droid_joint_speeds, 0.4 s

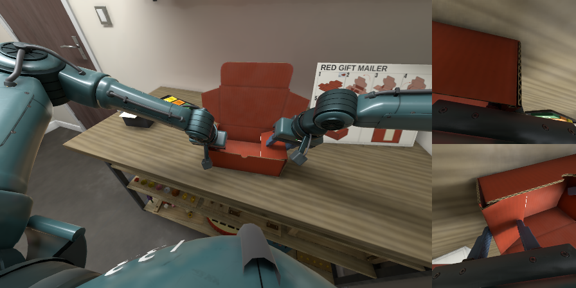R joints 115 41 -114 116 79 -56 79, 492 -107 84, 45 21 -87, -8 98 20, 49. L joints 109 33 -119 117 58 -63 94, 500 108 31, 57 -3 -82, 3 100 -2, 9. Torso joints 266. Base. Head 12 42. Camera 111 18 400, 73 16 -67, 21 -98 0

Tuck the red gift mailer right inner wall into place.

[-0.06, -0.07, -0.02, -0.06, -0.07, 0.02, 0.00, 0.60, -0.04, -0.01, -0.01, -0.02, -0.04, 0.01, 0.02, 0.93, 0.001, 0.000, 0.000, 0.000, 0.00, 0.00]
